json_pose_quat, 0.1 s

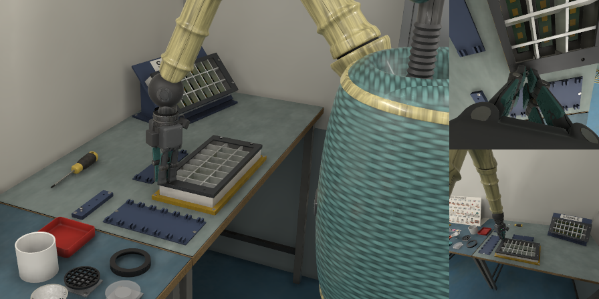R 598 -317 77, 3 3 -100, -74 67 0, 8. Base. Camera 185 1009 790, 17 -89 -42, -98 -20 2
{"arm": {"position": [0.598, -0.317, 0.077], "rotation": [0.019, -0.405, 0.914, 0.010], "gripper": 0.008}, "base": [0.000, 0.000, 0.000]}

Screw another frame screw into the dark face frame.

{"arm": {"position": [0.598, -0.317, 0.072], "gripper": 0.000}}
